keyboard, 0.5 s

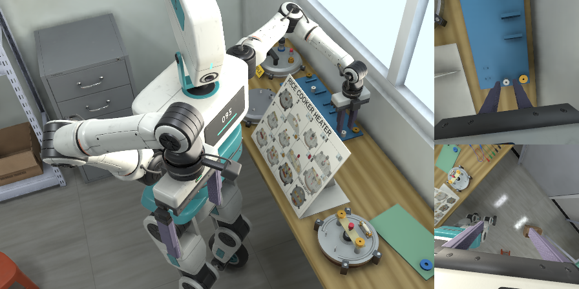R -87 749 507, 0 100 0, -54 0 -84, 128. L 405 1245 1251, 0 100 0, 94 0 33, 35. Base. Camera 1299, -4 72 69, 100 6 0

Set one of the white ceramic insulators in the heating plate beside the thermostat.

L> a2 f21
